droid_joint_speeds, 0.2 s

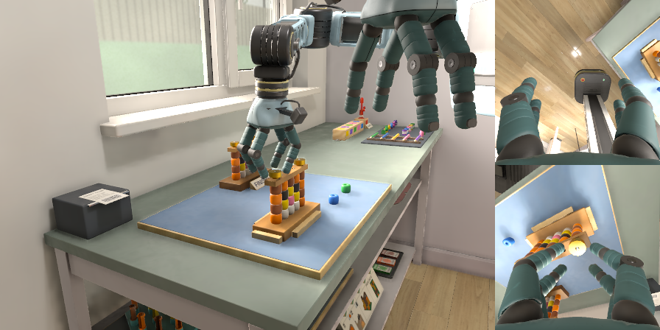R joints 99 36 -104 97 -88 84 -139, 489 -145 146, 2 -8 -100, 94 33 0, 35, tips 19 -26 131, 19 25 131, -19 25 131, -19 -25 131. L joints 114 49 -97 105 -72 97 -33, 446 185 289, 0 0 -100, 0 -100 0, 112, tips 19 66 131, 19 -66 131, -19 -66 131, -19 66 131. Torso joints 638. Base. Camera 684 526 337, -21 -94 -26, -97 23 -4

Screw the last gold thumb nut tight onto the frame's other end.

[0.06, -0.01, -0.08, 0.03, -0.04, -0.13, -1.01, 0.78, 0.000, 0.013, 0.000, 0.000, -0.013, 0.000, 0.000, -0.013, 0.000, 0.000, 0.011, 0.000, 0.00, 0.00, 0.00, 0.00, 0.00, 0.00, 0.00, 0.00, 0.000, 0.000, 0.000, 0.000, 0.000, 0.000, 0.000, 0.000, 0.000, 0.000, 0.000, 0.000, -0.002, 0.000, 0.000, 0.00]
